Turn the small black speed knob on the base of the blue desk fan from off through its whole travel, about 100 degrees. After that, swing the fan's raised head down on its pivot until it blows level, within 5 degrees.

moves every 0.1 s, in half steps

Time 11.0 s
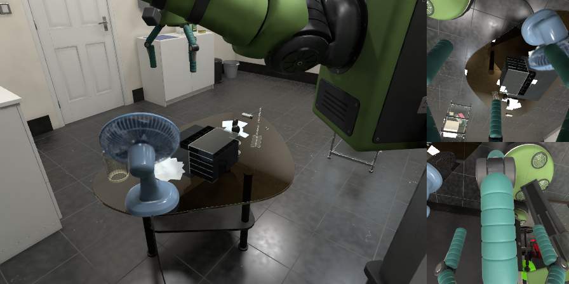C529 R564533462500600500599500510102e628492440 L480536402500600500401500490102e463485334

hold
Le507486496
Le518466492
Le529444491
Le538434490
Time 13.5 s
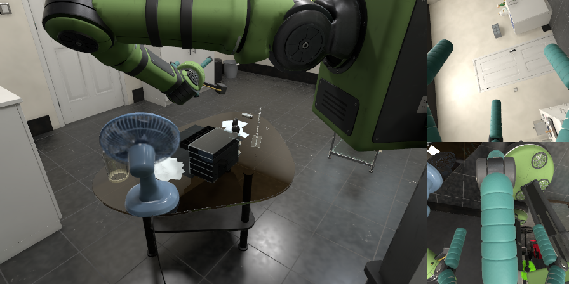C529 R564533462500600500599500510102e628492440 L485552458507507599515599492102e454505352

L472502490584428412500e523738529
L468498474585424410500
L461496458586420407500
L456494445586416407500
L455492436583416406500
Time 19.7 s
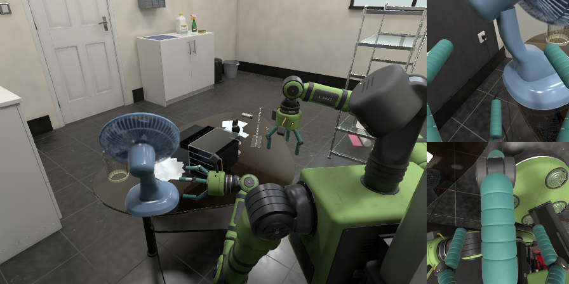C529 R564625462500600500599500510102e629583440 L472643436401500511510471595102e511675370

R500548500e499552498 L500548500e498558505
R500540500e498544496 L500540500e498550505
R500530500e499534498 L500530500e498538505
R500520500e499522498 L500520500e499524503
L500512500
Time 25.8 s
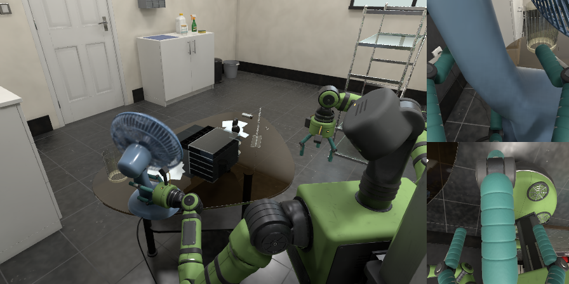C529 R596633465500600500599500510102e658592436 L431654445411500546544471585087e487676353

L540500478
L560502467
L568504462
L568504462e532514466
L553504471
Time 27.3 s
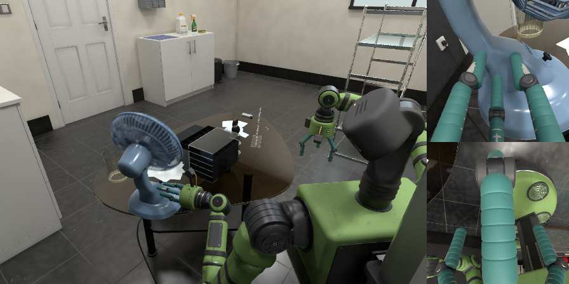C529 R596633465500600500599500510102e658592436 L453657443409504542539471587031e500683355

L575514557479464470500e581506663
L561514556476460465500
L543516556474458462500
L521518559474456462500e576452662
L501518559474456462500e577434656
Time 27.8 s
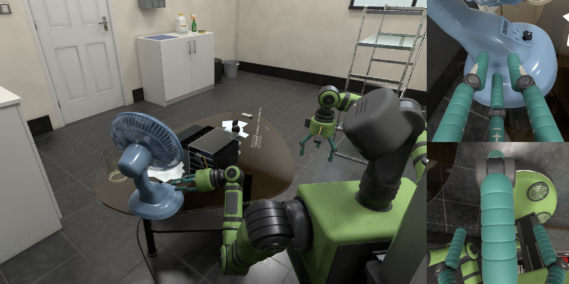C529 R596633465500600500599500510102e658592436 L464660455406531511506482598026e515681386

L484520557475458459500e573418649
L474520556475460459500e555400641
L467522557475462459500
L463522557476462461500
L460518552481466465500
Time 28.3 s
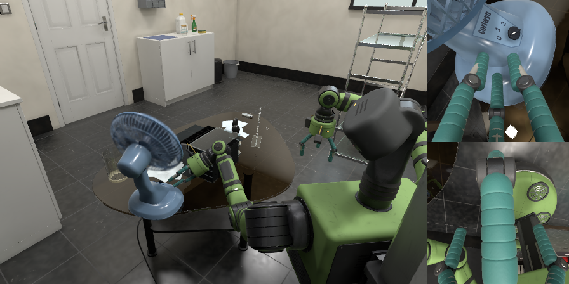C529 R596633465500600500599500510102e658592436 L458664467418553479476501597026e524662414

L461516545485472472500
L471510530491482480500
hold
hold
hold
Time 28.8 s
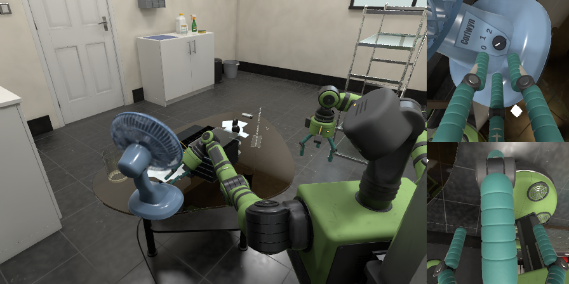C529 R596633465500600500599500510102e658592436 L454666471427560467466510594026e517643425

L497502499500500500500
L497502499
hold
hold
L487502501499498498500
L475502500497496499500
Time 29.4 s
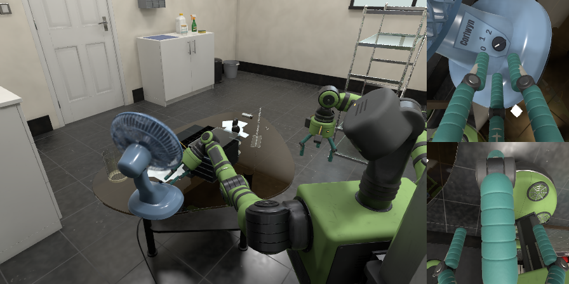C529 R596633465500600500599500510102e658592436 L453666471427560467466510594026e517643425

L462504501
L459508500
L465510499
L476508497
L487506498
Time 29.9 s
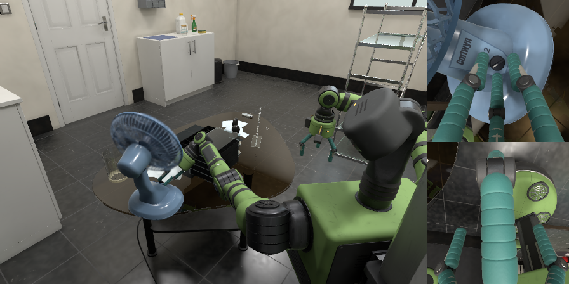C529 R596633465500600500599500510102e658592436 L447667471428560465465511593026e512638426

hold
L497502499
hold
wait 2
L497502499500500500487
hold
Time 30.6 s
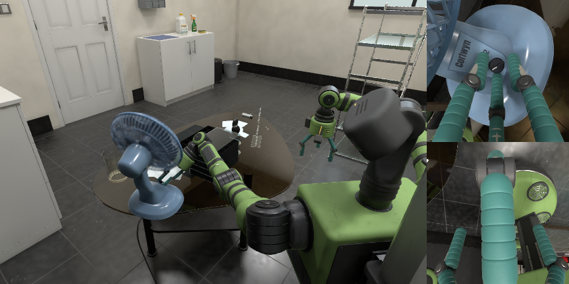C529 R596633465500600500599500510102e658592436 L446668471428560465465511593022e512638426

hold
hold
hold
L500502500500502500492
L500502500490510494500
L500502500471526484500
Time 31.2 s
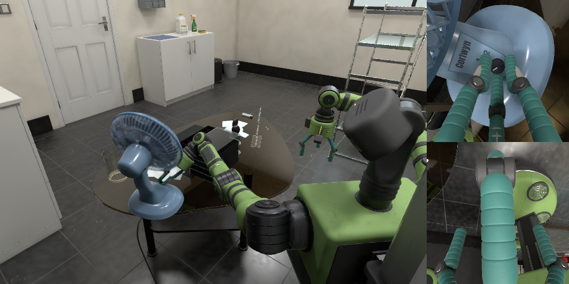C529 R596633465500600500599500510102e658592436 L446667471428560466466512593018e512638425

L500502500446546473500
L500502500420566462500
L500502500404580455500
L499502498394586449500
L497500499390590446504
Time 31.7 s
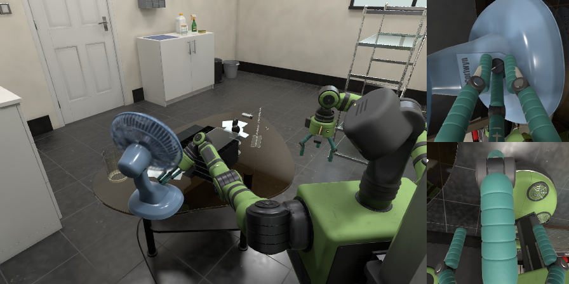C529 R596633465500600500599500510102e658592436 L446668471428560466511559580017e512639425

L497500499389592445500
L498500501390592446500e489500497
L498500501390592446500
L496498502390594446500
L497500504390594446500
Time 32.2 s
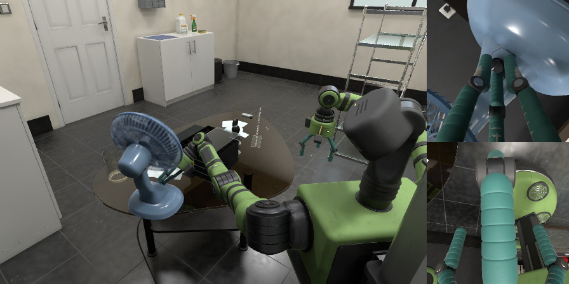C529 R596633465500600500599500510102e658592436 L446668471428560465561579510017e510639425

L497500504397588450500
L499502503410578456500
L499502503431558465500
L499502503456536479500
hold
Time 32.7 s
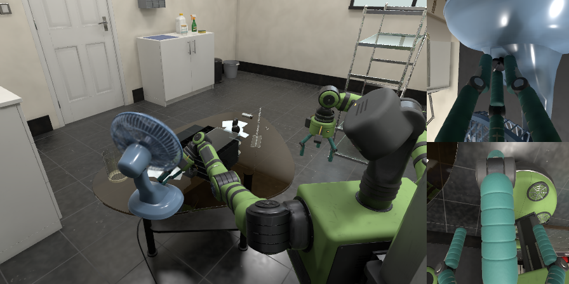C529 R596633465500600500599500510102e658592436 L446667471428560466564540435017e509638425

hold
hold
hold
hold
hold
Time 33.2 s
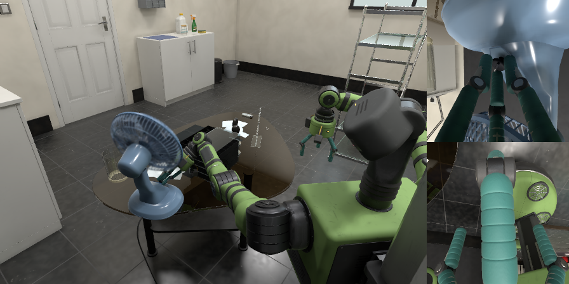C529 R596633465500600500599500510102e658592436 L446667471428560465563536431017e509638425

hold
hold
hold
hold
hold
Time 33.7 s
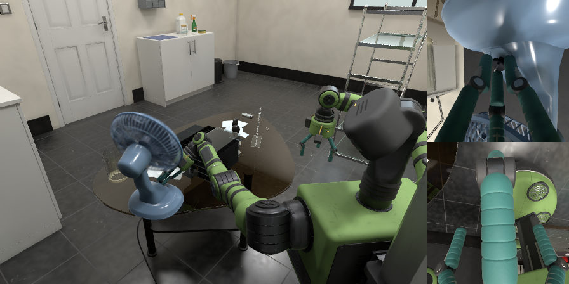C529 R596633465500600500599500510102e658592436 L446667471428560465563536431017e509638425

hold
hold
hold
hold
hold
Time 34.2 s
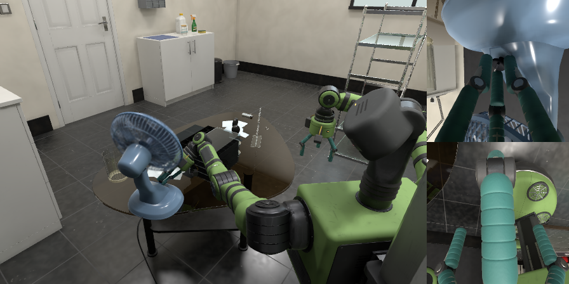C529 R596633465500600500599500510102e658592436 L446667471428560465563536431017e509638425

hold
hold
hold
hold
hold
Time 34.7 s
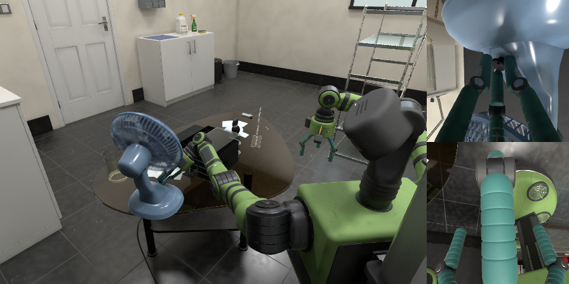C529 R596633465500600500599500510102e658592436 L446667471428560465563536431017e509638425

hold
hold
hold
hold
hold
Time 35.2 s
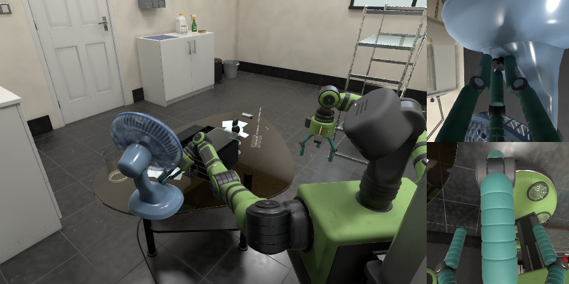C529 R596633465500600500599500510102e658592436 L446667471428560465563536431017e509638425

hold
hold
hold
hold
hold
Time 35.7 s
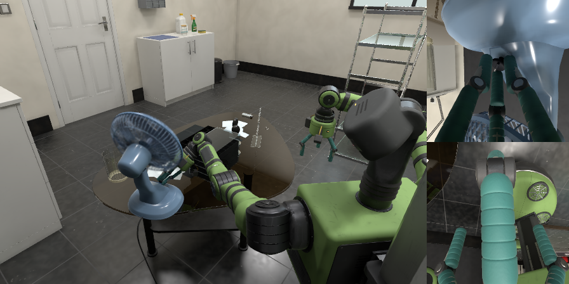C529 R596633465500600500599500510102e658592436 L446667471428560465563536431017e509638425

hold
hold
hold
hold
hold
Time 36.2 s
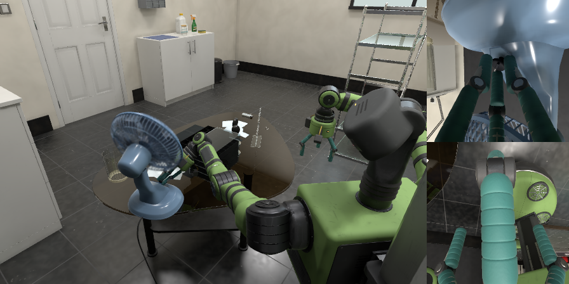C529 R596633465500600500599500510102e658592436 L446667471428560465563536431017e509638425

hold
hold
hold
hold
hold
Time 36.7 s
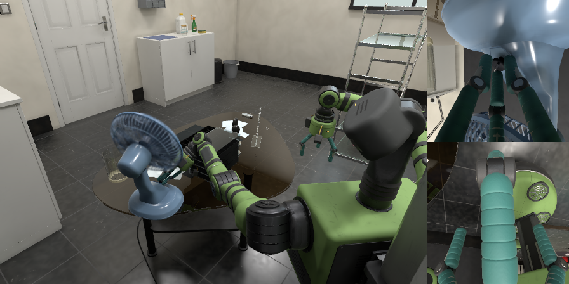C529 R596633465500600500599500510102e658592436 L446667471428560465563536431017e509638425

hold
hold
hold
hold
hold
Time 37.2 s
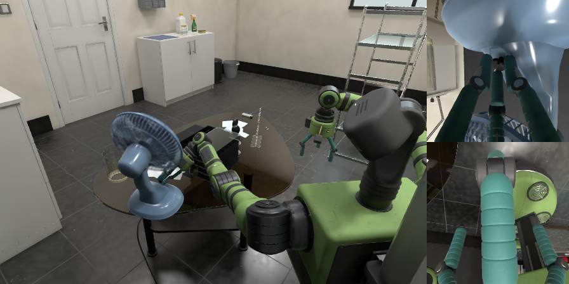C529 R596633465500600500599500510102e658592436 L446667471428560465563536431017e509638425

hold
hold
hold
hold
hold
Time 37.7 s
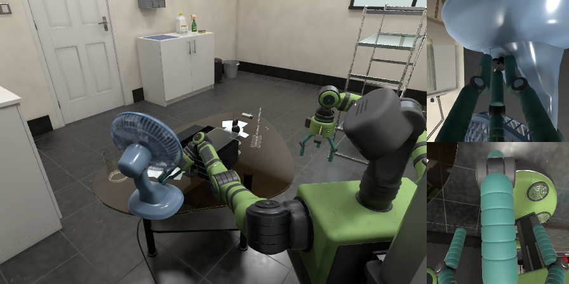C529 R596633465500600500599500510102e658592436 L446667471428560465563536431017e509638425

hold
hold
hold
hold
hold
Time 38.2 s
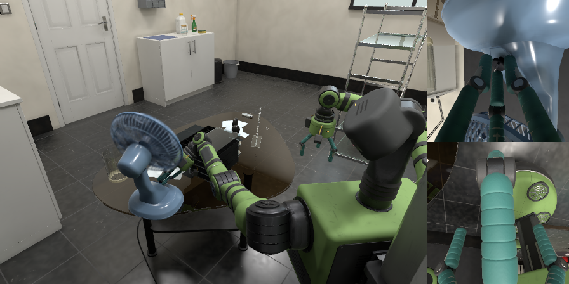C529 R596633465500600500599500510102e658592436 L446667471428560465563536431017e509638425

hold
hold
hold
hold
hold
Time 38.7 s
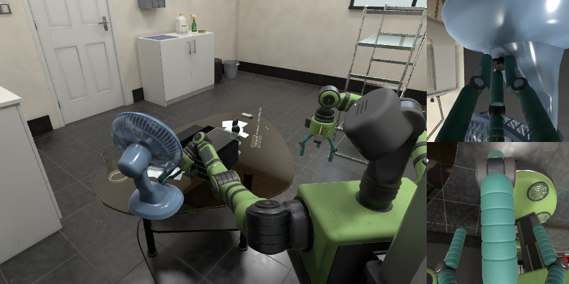C529 R596633465500600500599500510102e658592436 L446667471428560465563536431017e509638425

hold
hold
hold
hold
hold
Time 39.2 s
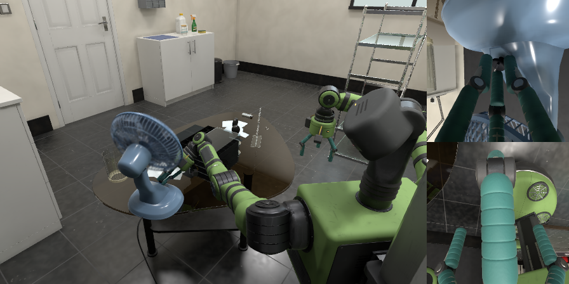C529 R596633465500600500599500510102e658592436 L446667471428560465563536431017e509638425

hold
hold
hold
hold
hold
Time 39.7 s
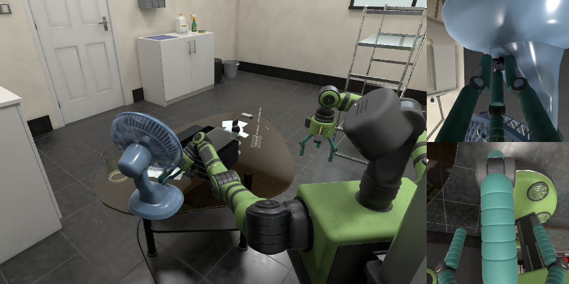C529 R596633465500600500599500510102e658592436 L446667471428560465563536431017e509638425

hold
hold
hold
hold
hold
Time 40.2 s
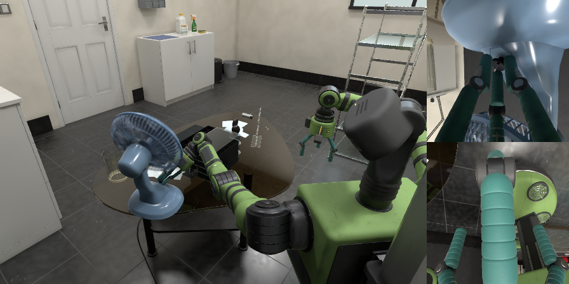C529 R596633465500600500599500510102e658592436 L446667471428560465563536431017e509638425

hold
hold
hold
hold
hold
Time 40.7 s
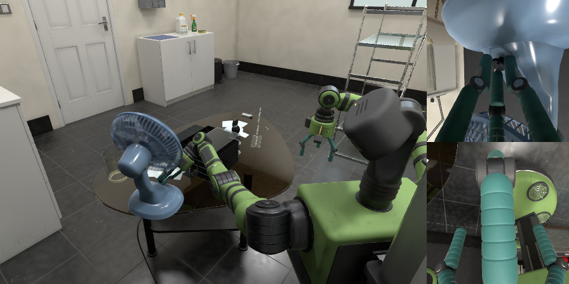C529 R596633465500600500599500510102e658592436 L446667471428560465563536431017e509638425

hold
hold
hold
hold
hold
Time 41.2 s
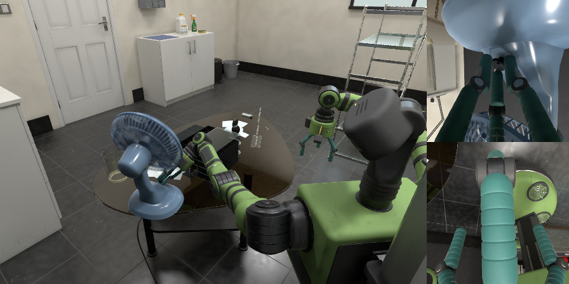C529 R596633465500600500599500510102e658592436 L446667471428560465563536431017e509638425

hold
hold
hold
hold
hold
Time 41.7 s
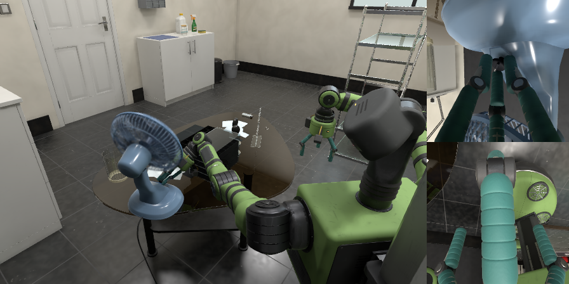C529 R596633465500600500599500510102e658592436 L446667471428560465563536431017e509638425

hold
hold
hold
hold
hold
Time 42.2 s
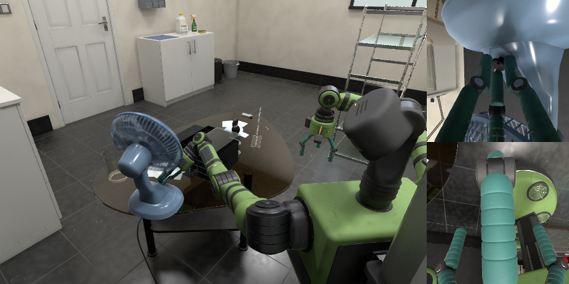C529 R596633465500600500599500510102e658592436 L446667471428560465563536431017e509638425

hold
hold
hold
hold
hold
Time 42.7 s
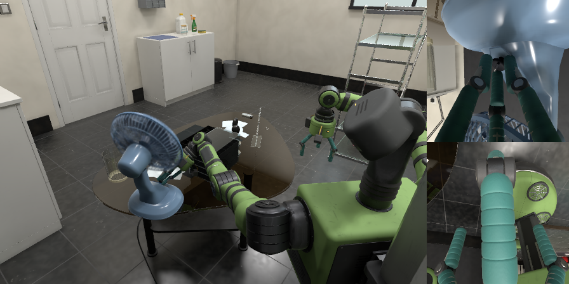C529 R596633465500600500599500510102e658592436 L446667471428560465563536431017e509638425

hold
hold
hold
hold
hold
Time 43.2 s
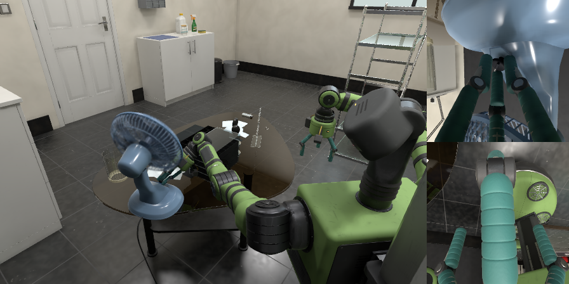C529 R596633465500600500599500510102e658592436 L446667471428560465563536431017e509638425

hold
hold
hold
hold
hold
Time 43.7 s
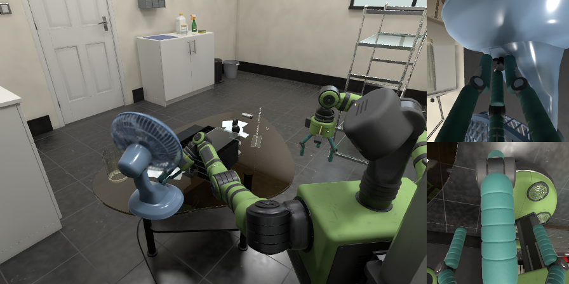C529 R596633465500600500599500510102e658592436 L446667471428560465563536431017e509638425

hold
hold
hold
hold
L498502501500500500510
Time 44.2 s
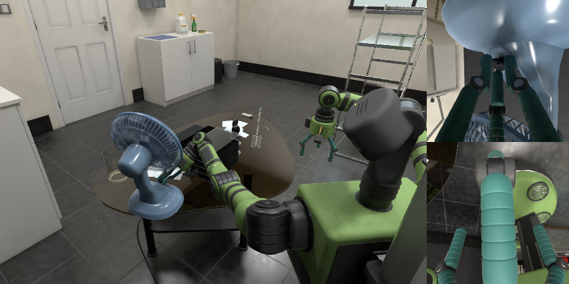C529 R596633465500600500599500510102e658592436 L446667471428560465563536431017e509638425

L498502501500500500509
hold
hold
L502502499
L509496500
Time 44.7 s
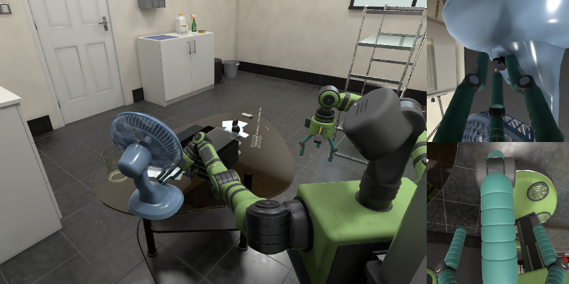C529 R596633465500600500599500510102e658592436 L446667471428560465563536431025e509638425

L519490501505496502500
L530482497527478512500
L535478492547462522500
L527484492544464521500
L517492493
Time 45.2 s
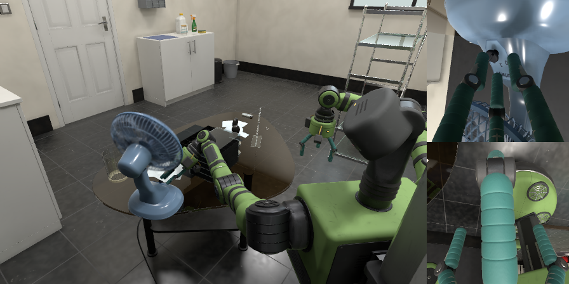C529 R596633465500600500599500510102e658592436 L451665470428560466568552448026e513642424

hold
hold
hold
hold
hold
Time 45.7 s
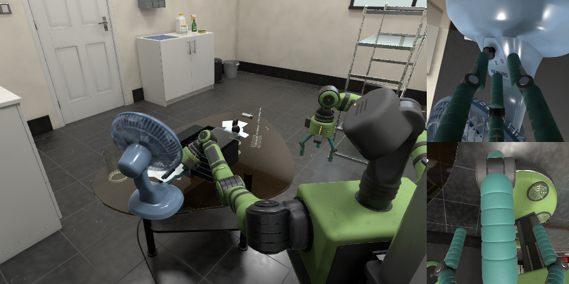C529 R596633465500600500599500510102e658592436 L452664470428560466569556454026e514643424

hold
hold
hold
hold
hold
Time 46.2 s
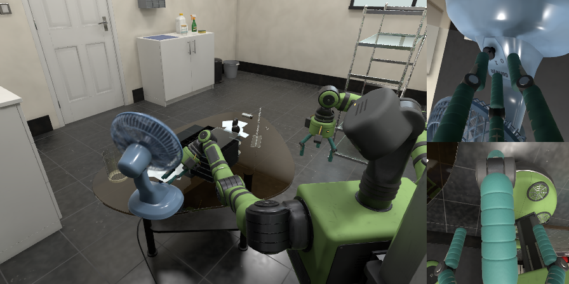C529 R596633465500600500599500510102e658592436 L452664470428560466569556453026e514643424

hold
hold
hold
hold
hold
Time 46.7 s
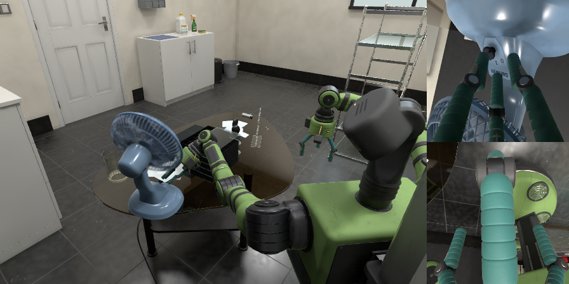C529 R596633465500600500599500510102e658592436 L452664470428560466569556453026e514643424

hold
hold
hold
hold
hold
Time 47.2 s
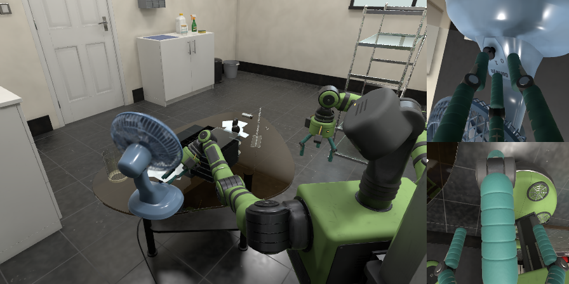C529 R596633465500600500599500510102e658592436 L452664470428560466569556453026e514643424

hold
hold
hold
hold
hold
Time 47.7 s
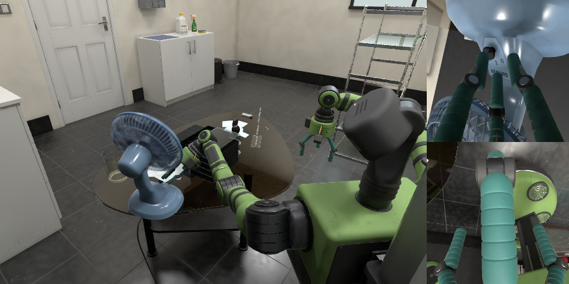C529 R596633465500600500599500510102e658592436 L452664470428560466569556453026e514643424

hold
hold
hold
hold
hold
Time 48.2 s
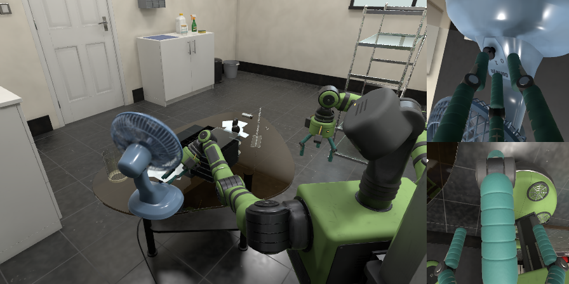C529 R596633465500600500599500510102e658592436 L452664470428560466569556453026e514643424

hold
hold
hold
hold
hold
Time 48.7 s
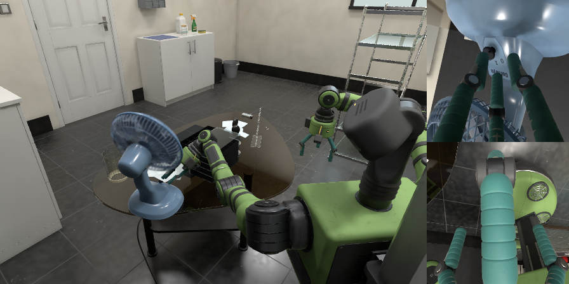C529 R596633465500600500599500510102e658592436 L452664470428560466569556453026e514643424

hold
hold
hold
hold
hold
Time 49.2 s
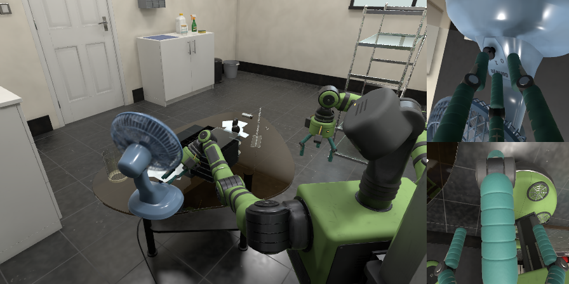C529 R596633465500600500599500510102e658592436 L452664470428560466569556453026e514643424

hold
hold
hold
hold
hold
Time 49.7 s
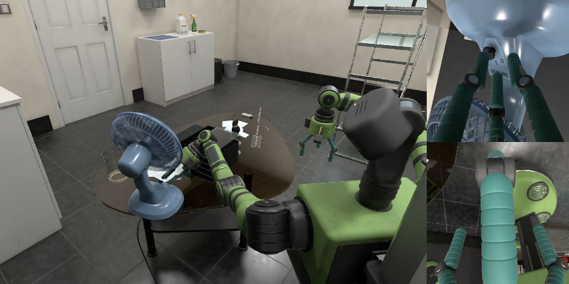C529 R596633465500600500599500510102e658592436 L452664470428560466569556453026e514643424

hold
hold
L520504482
L541508459e541568475
L572504428e580598458
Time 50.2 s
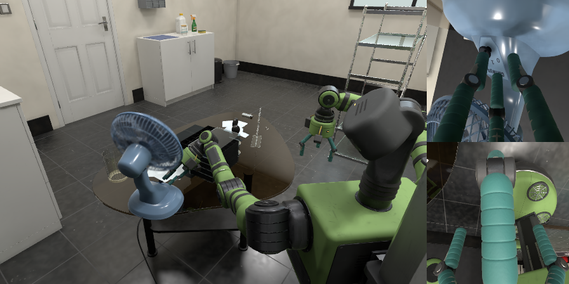C529 R596633465500600500599500510102e658592436 L454665468428560466568556453026e515647423

L594496405e614600450
L605470387e637578454
L608438381e631550460
L597400387
L584368399
